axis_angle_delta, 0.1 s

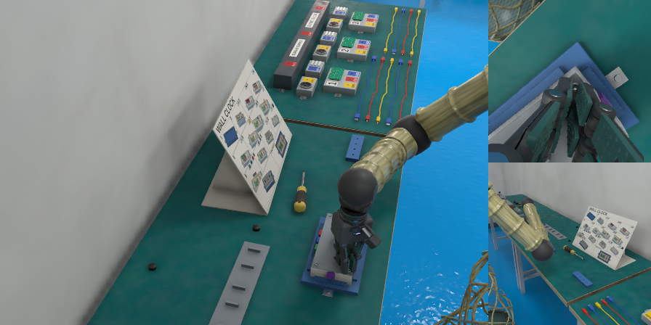R 497 82 63, 1 -2 -100, 85 52 -1, 8. Base. Camera 480 1161 1105, 20 -79 -58, -97 -25 0

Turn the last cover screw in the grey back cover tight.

position: -0.7 -0.2 -0.1; rotation: -0.01 -0.02 -1.00 24.0; gripper: 0.0
base: 0.0 0.0 0.0
